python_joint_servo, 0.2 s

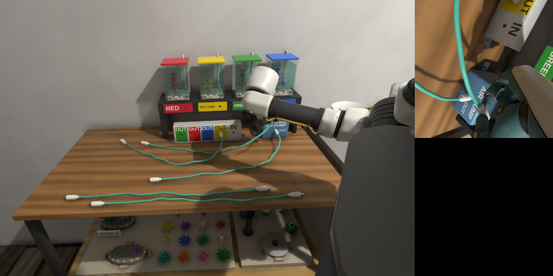R joints 6 25 88 -18 -85 -14, 367 -529 101, -48 -67 -56, 86 -23 -46, 2, tips 18 35 106, 20 58 108, 6 45 63, -10 43 56, -22 42 51. Torso joints 434. Base. Camera 159 251 466, 46 -75 -48, -86 -51 -4
arm.servo_j([0.109, 0.433, 1.543, -0.312, -1.487, -0.246])
arm.gripper.move(0.002)
arm.move_thumb(0.018, 0.035, 0.106)
arm.move_index(0.020, 0.058, 0.108)
arm.move_middle(0.006, 0.045, 0.063)
arm.move_ring(-0.010, 0.043, 0.056)
arm.move_little(-0.022, 0.042, 0.051)
torso.move(0.434)
base.move(0.000, 0.000, 0.000)

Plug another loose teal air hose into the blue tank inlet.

arm.servo_j([0.034, 0.537, 1.636, -0.151, -1.476, -0.383])
arm.gripper.move(0.000)
arm.move_thumb(0.019, 0.043, 0.102)
arm.move_index(0.021, 0.049, 0.103)
arm.move_ring(-0.011, 0.042, 0.057)
arm.move_little(-0.022, 0.042, 0.052)
